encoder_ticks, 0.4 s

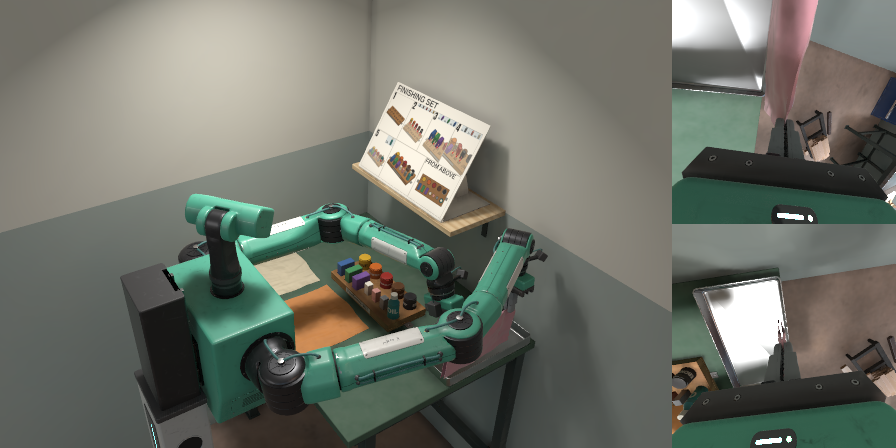R joints 98 21 -91 50 -89 98 -154, 785 -233 182, 0 -7 -100, 5 -100 7, 2. L joints 95 -5 -85 74 97 -74 81, 565 -242 183, 2 -38 -93, 4 -92 38, 2. Torso joints 543. Base. Camera -327 -1126 1321, 44 72 -54, 85 -53 -1
3159,2292,1016,2617,1031,3161,292,2,3131,1991,1082,2885,3148,1208,2969,2,543,0,0,2048

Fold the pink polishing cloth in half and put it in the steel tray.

3162,2302,1018,2634,1032,3162,300,2,3134,1990,1082,2892,3146,1209,2977,4,543,52,24,2040
